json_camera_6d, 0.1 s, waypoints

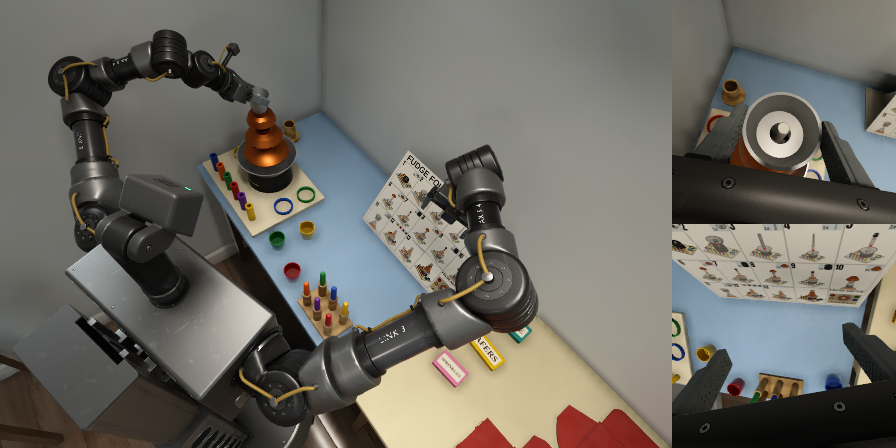R 273 -12 954, -7 34 94, 76 62 -17, 110. L -232 -384 1128, 54 1 84, 62 67 -41, 70. Base. Camera 1867, 4 -55 -83
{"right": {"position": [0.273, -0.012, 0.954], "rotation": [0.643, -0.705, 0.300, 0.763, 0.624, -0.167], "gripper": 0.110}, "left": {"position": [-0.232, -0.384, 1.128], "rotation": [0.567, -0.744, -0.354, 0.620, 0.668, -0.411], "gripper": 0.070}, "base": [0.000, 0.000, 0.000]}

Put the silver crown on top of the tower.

{"right": {"position": [0.273, -0.011, 0.954], "rotation": [0.643, -0.705, 0.300, 0.763, 0.624, -0.167], "gripper": 0.110}, "left": {"position": [-0.232, -0.383, 1.129], "rotation": [0.571, -0.742, -0.352, 0.620, 0.670, -0.409], "gripper": 0.084}, "base": [0.000, 0.000, 0.001]}
